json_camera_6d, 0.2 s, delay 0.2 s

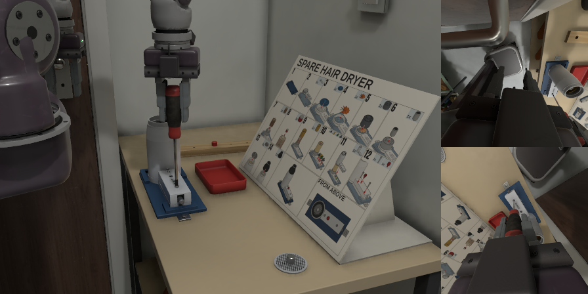R -87 -62 833, -1 94 35, -100 -3 6, 30. L -345 -126 981, 0 94 35, 100 -3 8, 43. Base. Camera 429, 0 -94 -35
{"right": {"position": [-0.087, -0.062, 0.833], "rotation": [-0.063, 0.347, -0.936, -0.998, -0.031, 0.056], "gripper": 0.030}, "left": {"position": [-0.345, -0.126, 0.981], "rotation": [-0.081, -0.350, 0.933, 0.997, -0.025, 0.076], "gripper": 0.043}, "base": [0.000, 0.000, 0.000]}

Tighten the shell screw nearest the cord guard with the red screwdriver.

{"right": {"position": [-0.088, -0.066, 0.831], "rotation": [0.603, 0.276, -0.748, -0.798, 0.199, -0.570], "gripper": 0.000}, "left": {"position": [-0.345, -0.127, 0.980], "rotation": [-0.081, -0.350, 0.933, 0.997, -0.025, 0.077], "gripper": 0.043}, "base": [0.000, 0.000, 0.001]}
